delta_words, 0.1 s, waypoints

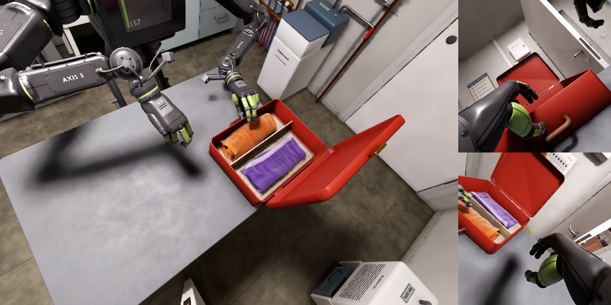R -51 568 330, 14 99 -10, 76 -17 -63, 32, tips 15 23 125, 24 70 126, 6 71 125, -10 40 66, -22 39 59. L 171 654 479, 34 60 -73, -25 80 54, 51, tips 15 -14 124, 23 -80 125, 6 -79 125, -10 -41 66, -22 -39 59. Base. Camera 737, 15 88 45, 99 -16 0

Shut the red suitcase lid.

R right 0 tipaway 0 open 1t500500500i500500500m500501501r500500500l501500499 L down 6 tipaway 0 open 1t500500500i500500500r500500500l500500500 B500500500
